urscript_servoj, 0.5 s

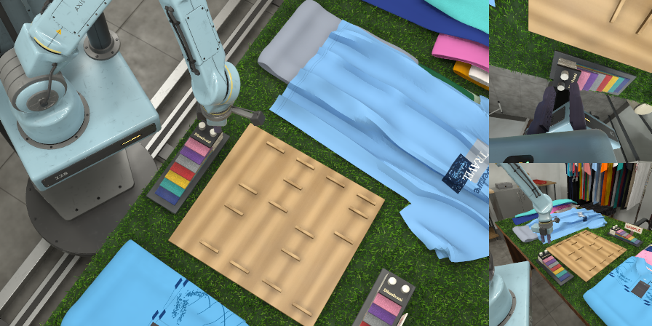R joints -87 37 -43 130 42 37 118, 288 310 887, 0 1 -100, 84 -54 0, 24. Torso joints 521. Base. Camera 849 3 2179, -32 22 -92, 52 85 2
servoj([-1.5220, 0.6384, -0.7469, 2.2653, 0.7248, 0.6399, 2.0564])
rq_move(171)
set_torso([0.521])
set_base([0.000, 0.000, 0.0000])

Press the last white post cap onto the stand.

servoj([-1.5450, 0.6083, -0.8736, 2.0977, 0.4679, 0.8655, 2.1407])
rq_move(1)
